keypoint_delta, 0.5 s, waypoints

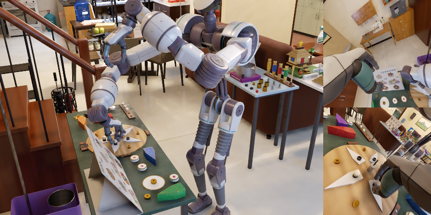R -307 970 1604, 0 100 -1, 59 1 80, 23, tips 22 37 153, 30 79 154, 6 80 154. L -227 448 1441, 0 100 1, 77 -1 64, 50, tips 22 -23 153, 30 -93 155, 6 -93 154. Camera 1819, -1 43 90, 100 3 0

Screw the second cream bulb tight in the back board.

R501500500503501506496500495t500503500i500496500m500496500 L500500500504500502497500497t500501501i500499500m500500501
